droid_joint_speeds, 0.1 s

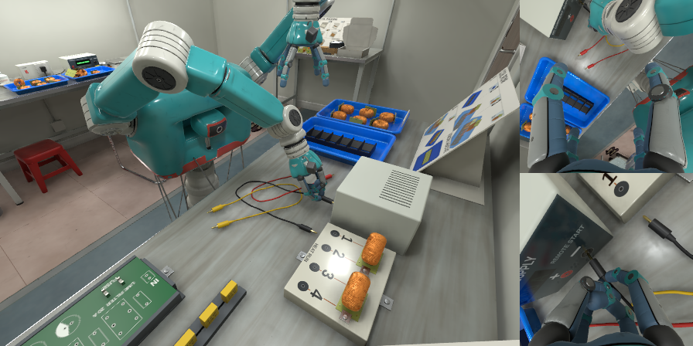R joints 131 21 -120 89 -88 42 89, 554 22 36, 53 8 -84, -83 -12 -54, 0, tips 0 15 100, 7 0 121, 0 -15 78, -8 0 121. L joints 141 53 -93 89 -44 97 -26, 402 118 294, 0 0 -100, 0 -100 0, 126, tips 0 73 123, 73 0 123, 0 -73 123, -73 0 123. Torso joints 278. Base. Camera 798 -442 469, -58 58 -58, 72 69 -2

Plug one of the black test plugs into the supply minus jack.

[-0.02, -0.01, 0.01, -0.04, 0.02, 0.01, -0.04, 1.00, 0.000, 0.000, 0.000, 0.000, 0.000, 0.000, 0.000, 0.000, 0.000, 0.000, 0.000, 0.000, 0.00, 0.00, 0.00, 0.00, 0.00, 0.00, 0.00, 0.00, 0.000, 0.000, 0.000, 0.000, 0.000, 0.000, 0.000, 0.000, 0.000, 0.000, 0.000, 0.000, 0.000, 0.000, 0.000, 0.00]
